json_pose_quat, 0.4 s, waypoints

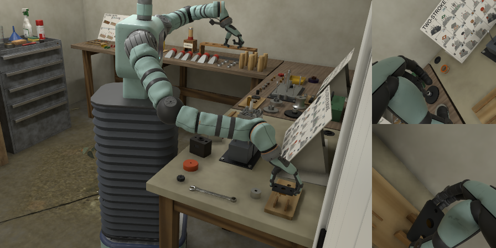R 545 -550 80, 0 0 -100, 91 -41 0, 62, tips 13 2 105, 17 76 105, 3 77 105. L 419 218 365, 0 0 -100, -91 42 0, 25, tips 14 -14 91, 13 -65 92, 5 -37 62. Base. Camera 257 -1465 694, -3 91 -41, 100 5 3
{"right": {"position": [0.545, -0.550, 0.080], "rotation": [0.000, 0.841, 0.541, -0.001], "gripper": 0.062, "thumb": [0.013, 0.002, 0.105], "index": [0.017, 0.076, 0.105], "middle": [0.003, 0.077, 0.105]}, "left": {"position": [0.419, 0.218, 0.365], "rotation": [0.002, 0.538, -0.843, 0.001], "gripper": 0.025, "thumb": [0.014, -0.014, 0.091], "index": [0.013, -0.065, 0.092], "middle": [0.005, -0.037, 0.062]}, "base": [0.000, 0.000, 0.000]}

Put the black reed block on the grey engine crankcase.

{"right": {"position": [0.539, -0.418, 0.178], "rotation": [-0.003, 0.844, 0.537, 0.001], "gripper": 0.047, "thumb": [0.013, 0.013, 0.105], "index": [0.017, 0.067, 0.105], "middle": [0.003, 0.074, 0.106]}, "left": {"position": [0.418, 0.219, 0.365], "rotation": [0.002, 0.538, -0.843, 0.002], "index": [0.013, -0.065, 0.091], "middle": [0.005, -0.037, 0.061]}}
